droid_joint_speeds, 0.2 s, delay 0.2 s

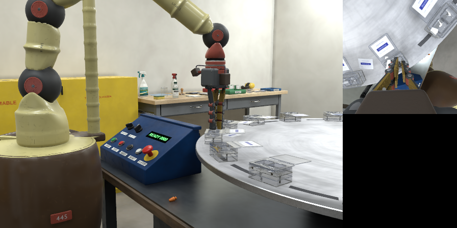R joints -59 7 31 90 0 52 43, 317 477 215, -1 0 -100, 27 -96 0, 8. Torso joints 247. Camera 1151 -231 407, -83 54 -15, 55 84 -1

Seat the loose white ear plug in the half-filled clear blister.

[-0.01, 0.01, 0.00, 0.00, -0.03, 0.00, 0.03, 0.85, 0.000]
